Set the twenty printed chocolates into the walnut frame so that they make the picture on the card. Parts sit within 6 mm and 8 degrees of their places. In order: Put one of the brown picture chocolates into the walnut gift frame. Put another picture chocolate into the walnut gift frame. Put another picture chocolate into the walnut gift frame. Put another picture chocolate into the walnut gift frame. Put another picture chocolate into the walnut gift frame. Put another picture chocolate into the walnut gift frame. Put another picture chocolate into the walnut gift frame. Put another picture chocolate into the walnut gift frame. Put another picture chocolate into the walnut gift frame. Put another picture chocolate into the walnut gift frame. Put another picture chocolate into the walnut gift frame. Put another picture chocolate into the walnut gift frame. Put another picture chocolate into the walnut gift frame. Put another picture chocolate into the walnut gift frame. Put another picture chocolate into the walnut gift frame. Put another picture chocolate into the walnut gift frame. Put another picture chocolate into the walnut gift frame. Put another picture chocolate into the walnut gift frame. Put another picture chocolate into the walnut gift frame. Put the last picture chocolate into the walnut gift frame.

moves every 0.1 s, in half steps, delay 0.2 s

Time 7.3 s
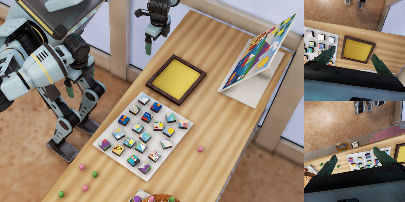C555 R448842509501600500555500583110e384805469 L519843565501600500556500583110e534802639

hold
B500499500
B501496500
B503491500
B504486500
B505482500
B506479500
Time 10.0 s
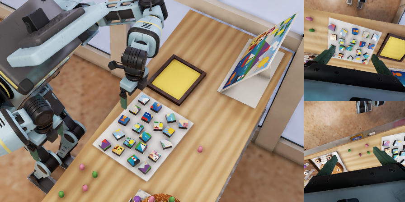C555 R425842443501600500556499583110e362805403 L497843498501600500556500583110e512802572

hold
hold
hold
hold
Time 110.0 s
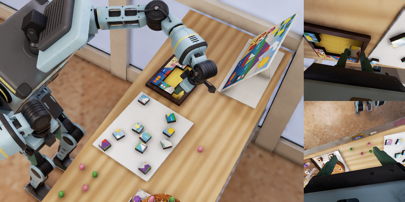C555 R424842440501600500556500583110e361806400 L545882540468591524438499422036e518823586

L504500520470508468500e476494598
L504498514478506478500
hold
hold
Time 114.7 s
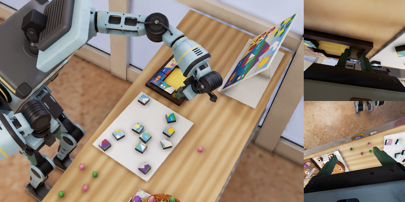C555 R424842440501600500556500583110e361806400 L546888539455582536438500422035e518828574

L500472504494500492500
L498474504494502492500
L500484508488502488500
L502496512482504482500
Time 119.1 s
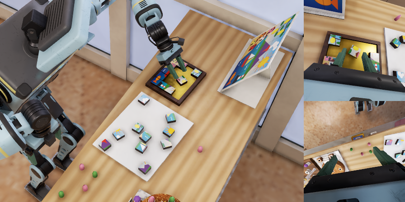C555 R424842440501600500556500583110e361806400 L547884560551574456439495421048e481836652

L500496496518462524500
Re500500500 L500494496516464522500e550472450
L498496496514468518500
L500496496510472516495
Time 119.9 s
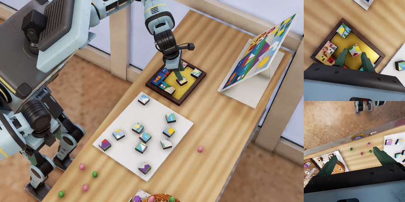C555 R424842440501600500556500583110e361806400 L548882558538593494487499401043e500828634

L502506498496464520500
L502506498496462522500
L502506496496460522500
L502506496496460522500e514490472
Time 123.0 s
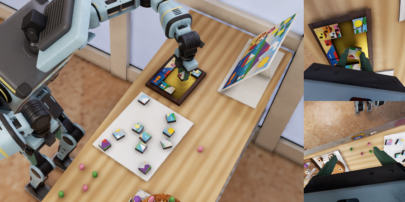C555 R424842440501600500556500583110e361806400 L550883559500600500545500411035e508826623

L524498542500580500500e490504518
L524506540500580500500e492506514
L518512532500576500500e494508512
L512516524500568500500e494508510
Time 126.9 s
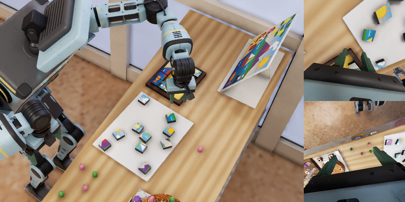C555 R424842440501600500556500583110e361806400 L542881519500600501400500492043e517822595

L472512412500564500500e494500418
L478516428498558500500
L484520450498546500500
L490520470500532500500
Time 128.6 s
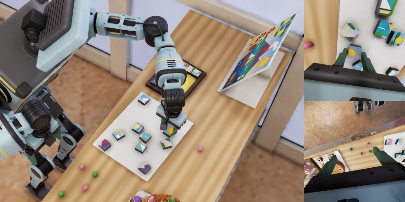C555 R424842440501600500556500583110e361806400 L534889492500600500420500560043e517826566

L500502500
hold
hold
hold
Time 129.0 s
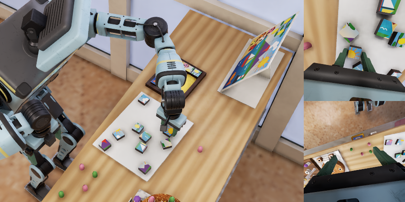C555 R424842440501600500556500583110e361806400 L534891492500600500420500560043e517827566

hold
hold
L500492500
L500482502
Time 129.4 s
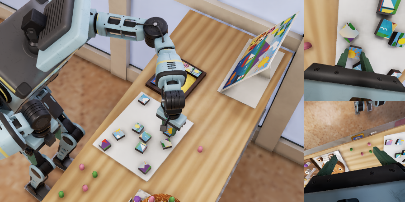C555 R424842440501600500556500583110e361806400 L534891492500600500420500560035e517827566

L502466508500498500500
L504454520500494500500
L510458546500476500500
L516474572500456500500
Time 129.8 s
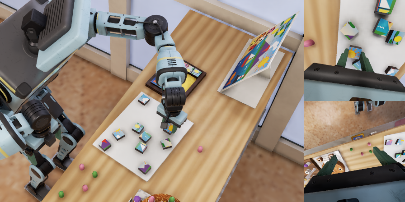C555 R424842440501600500556500583110e361806400 L534886493500600500419500559035e517826567

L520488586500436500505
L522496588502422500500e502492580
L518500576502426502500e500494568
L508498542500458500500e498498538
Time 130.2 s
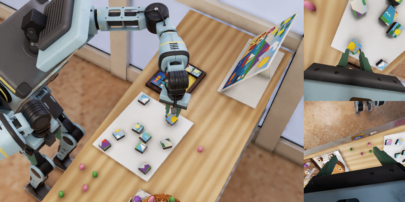C555 R424842440501600500556500583110e361806400 L537881509501600500403501525031e518822581

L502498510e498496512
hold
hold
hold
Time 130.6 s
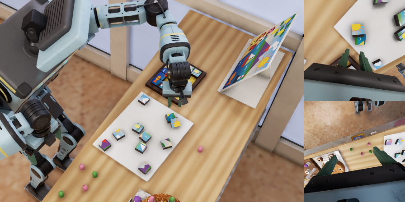C555 R424842440501600500556500583110e361806400 L539880516501600500400501498031e517822591

L502502482506490502516
L502502460512478502500
L502504444516470502500
L504504442518468502500
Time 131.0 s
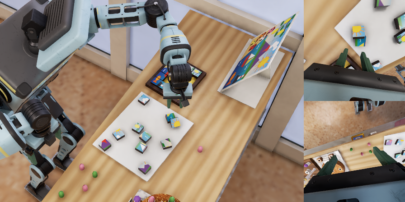C555 R424842440501600500556500583110e361806400 L539880514500600503400500493046e517821588

L506504446516470504500
L504504454514474502500
L502502474508484500500
hold
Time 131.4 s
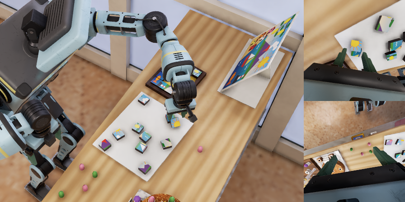C555 R424842440501600500556500583110e361806400 L541881502495599514405499470047e516822568

hold
hold
hold
L500500498
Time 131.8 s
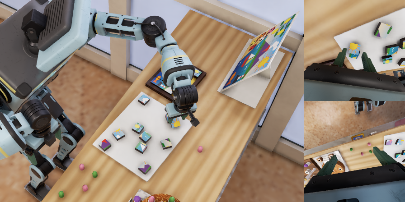C555 R424842440501600500556500583110e361806400 L541881500494599516406500466047e515822562

L500502500
L498512502500504500500
L498522506500506500500
L498528506500506500500
L498526506500506500500
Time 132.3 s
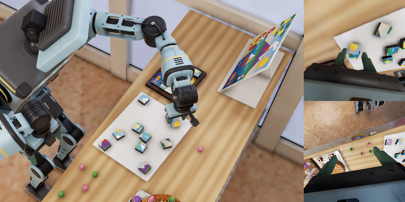C555 R424842440501600500556500583110e361806400 L540882500495599516406500467047e515822562

L498518504
L500510502500502500484
hold
L500502500
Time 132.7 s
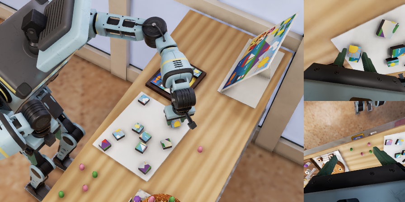C555 R424842440501600500556500583110e361806400 L540887501495599516404500471047e516825564

hold
L500498500
L500488500
L500476498
L500470498
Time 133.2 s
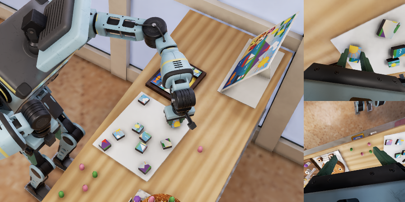C555 R424842440501600500556500583110e361806400 L540888501495598517404500471035e516825564

L498472500498498500500
L488482504490490496500
L474494510482482492500
L464498516476474488500
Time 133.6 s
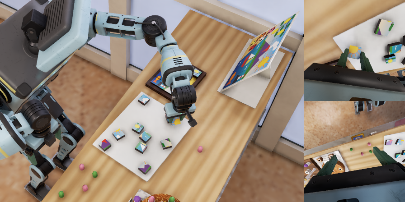C555 R424842440501600500556500583110e361806400 L540882501495599516404500471035e516822564

L462498516472470488500e508490584
L464498514472472488500e502492576
L466500514476474490500e500498562
L468506512478476488500e498502556
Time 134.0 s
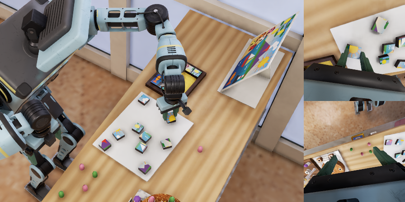C555 R424842440501600500556500583110e361806400 L533882504503600499411502454035e517821580

L470512510480476484500e498504544
L464520514480474482500e498508540
L462520514478472480500e496504534
L464520514478472480500e498508526
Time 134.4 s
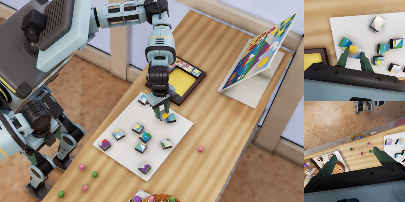C555 R424842440501600500556500583110e361806400 L526883506515597483422501438035e517821592

L470514512480476484500
L482516506488486490500
L494526504
L500520500
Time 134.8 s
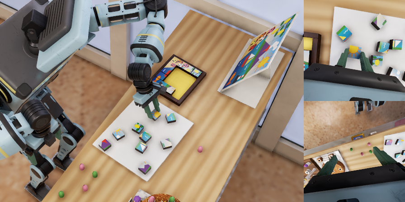C555 R424842440501600500556500583110e361806400 L518886509533590472435500424035e516822598

L500508500500500500512
L500502500
hold
hold
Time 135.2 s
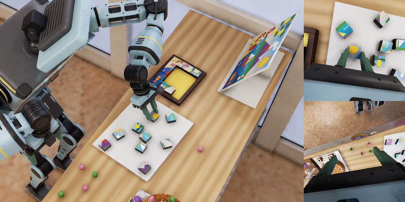C555 R424842440501600500556500583110e361806400 L517890509535589472437500422036e517825597

L500498500
L496490502
L494480506
L492476506
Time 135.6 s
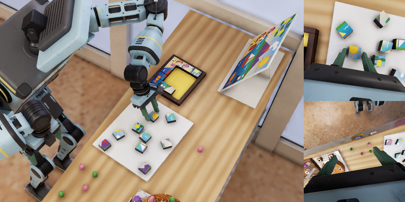C555 R424842440501600500556500583110e361806400 L517890509535589472437500422047e517825597

L494478504502502500500
L498486500506516504500
L502494498510532508500
Re502500500 L506496496514542510500e498488504
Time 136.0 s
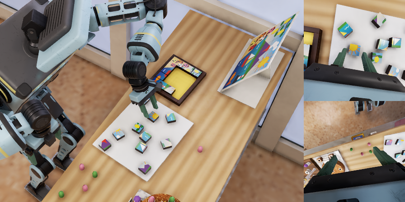C555 R424842440501600500556500583110e361806400 L516885510534590472435501424047e516823599

L504496496518550510500
L504496494518554510500
L504498496518552512500
L504498498516546510500
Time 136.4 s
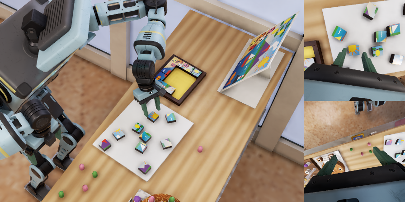C555 R424842440501600500556500583110e361806400 L517884509518595474414503449047e516821599

L504498498514542508496
L502500498512538504500
L500502500508536500500e500492484
L500504500508540498500
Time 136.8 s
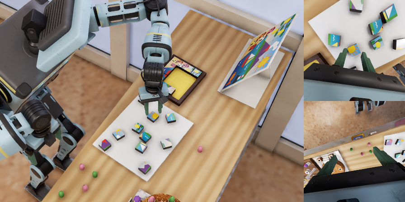C555 R424842440501600500556500583110e361806400 L518884509504598482402500481043e516821596

L500502500510546498500
L502502500510552496500
L500506500512554496500
L500506500512552498500
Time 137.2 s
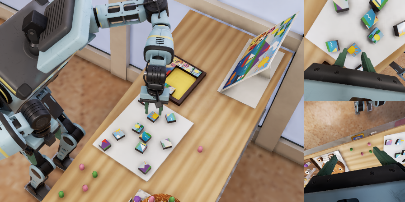C555 R424842440501600500556500583110e361807400 L518885509500599489401502514043e517820592

L502506500510548498500
L502504500508542498500
L502502500508536498500e500494482
L500502500504522498500
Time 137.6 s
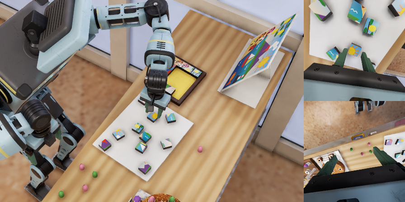C555 R424842440501600500556500583110e361807400 L518886509499600497413501550043e517821587

hold
hold
hold
hold
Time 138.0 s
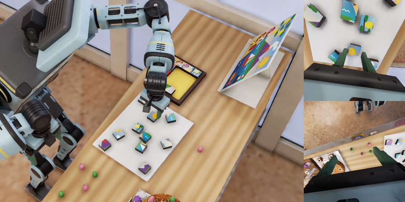C555 R424842440501600500556500583110e361806400 L518886509500600500421500561043e517820585

L500508500500502500500
L500516500500504500500
L500520500
L500518500
L500512500
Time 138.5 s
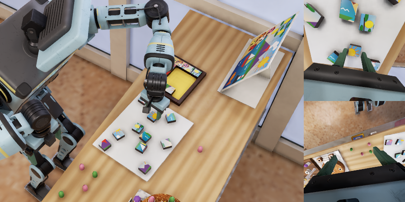C555 R424842440501600500556500583110e361806400 L518889509500600500422500562043e518821585

L500506500500500500487
hold
hold
hold
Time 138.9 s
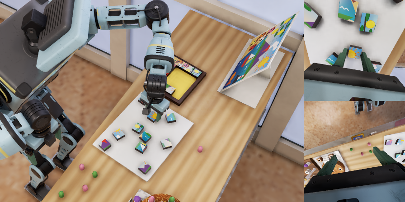C555 R424842440501600500556500583110e361806400 L518891509500600500422500562037e518822585

hold
L500494500
L500486500
L504470504500498500500
L508458510500494500500
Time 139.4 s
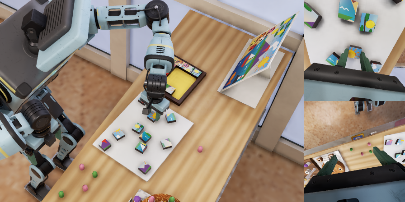C555 R424842440501600500556500583110e361806400 L518890509500600500422500562035e518822585

L524460526500476500500
L540472544502456500500
L548484554502434500500e494492546
L550492556500420500500e492492550
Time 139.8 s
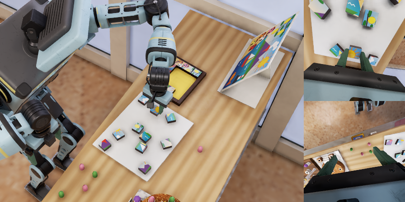C555 R424842440501600500556500583110e361806400 L522882513500600500414500552035e517819588

L550496554500414500500e492498548
L550500554502414500500e492500542
L548506552502414500500
L544506548500414498500
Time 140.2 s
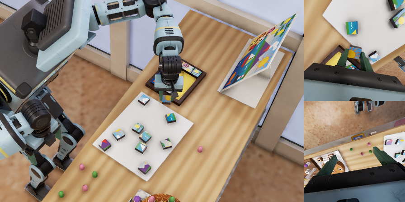C555 R424842440501600500556500583110e361806400 L532880525500600500400500494035e515818599

L536508542500420498500
L530512534502430500500
L522512522502444500500
L512510514500460500500e498500506
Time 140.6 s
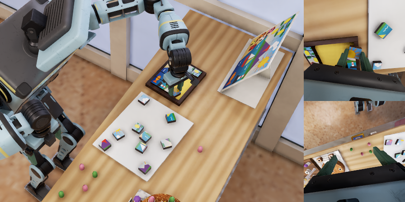C555 R424842440501600500556500583110e361806400 L541882536500600500422500437035e514820607

L506508508500478500500e498496504
L502502504500490500500
hold
L500500500
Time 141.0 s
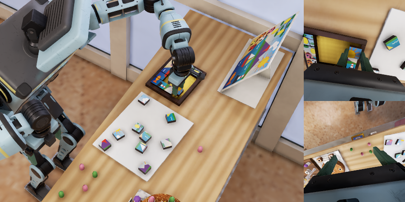C555 R424842440501600500556500583110e361806400 L543884538500600500441500419035e513820609

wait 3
L500508500
L500516500
L500522500500498500500
L500524498
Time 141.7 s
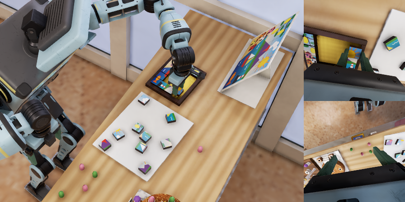C555 R424842440501600500556500583110e361806400 L543885538500600500441500419035e513821609

L498520498
L496514496
hold
L500504498500500500510
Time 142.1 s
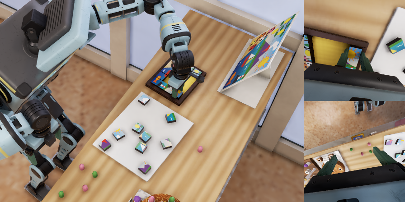C555 R424842440501600500556500583110e361806400 L543889538500600500442500418035e514822608

L500504500500500500508
hold
L500500500
L500496500
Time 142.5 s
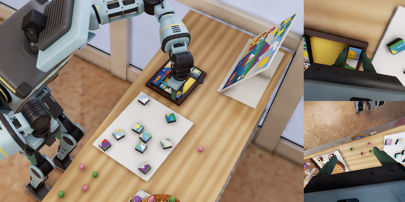C555 R424842440501600500556500583110e361806400 L543891538500600500442500419043e514823608

L500488500
L496476496
L474462478
L450454458500502500500
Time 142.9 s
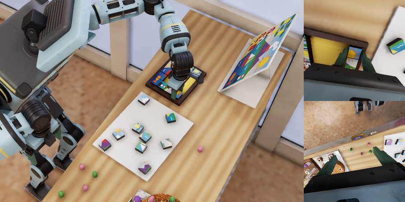C555 R424842440501600500556500583110e361806400 L543890538500600500442500419043e514822608

L424466436500506500500e506474460
L404486420500510500500e508472442
L394498412500512500500
L394498412500514500500
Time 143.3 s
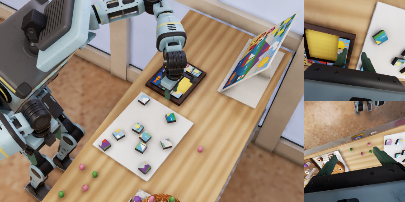C555 R424842440501600500556500583110e361806400 L533881529500600500440500420043e514818603

L394498412500518502500
L394500412500518502500
L398502416500516500500e492488400
L406504422500516500500e484486400
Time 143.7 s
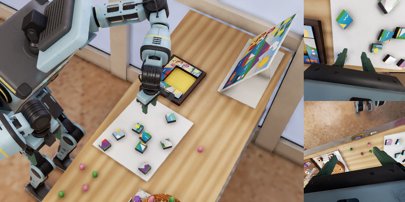C555 R424842440501600500556500583110e361806400 L510881509500600500432500427043e516815585

L422510434498516502500
L438516448498514502500
L456518464500512500500
L472518478500508500500
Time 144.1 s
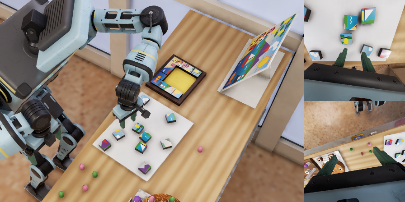C555 R424842440501600500556500583110e361806400 L490882492500600500423500436043e514813564

L488514488
L496508496498502500500
hold
hold
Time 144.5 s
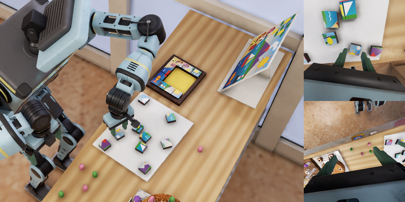C555 R424842440501600500556500583110e361806400 L484886486500600500420500440043e512815556

hold
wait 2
L498508500
L498516500
L498522500
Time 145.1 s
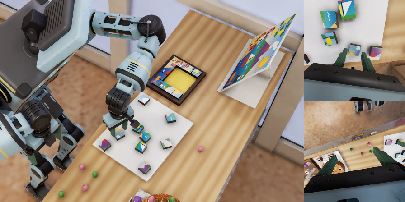C555 R424842440501600500556500583110e361806400 L483886486500600500419500441043e512815556

L500520498
L500514500
L500506500500500500488
hold
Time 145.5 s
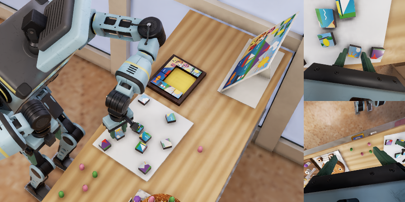C555 R424842440501600500556500583110e361806400 L483890486500600500419500441043e512817555

hold
hold
hold
L500490500
L504476504
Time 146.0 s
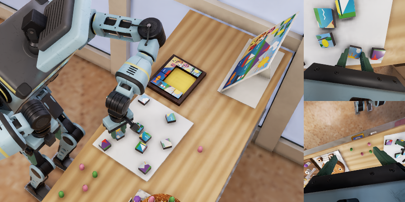C555 R424842440501600500556500583110e361806400 L483891486500600500419500441035e512818555

L520460516500498500500
L540450534500494500500
L566460558500476500500e514474578
L588482578502456500500
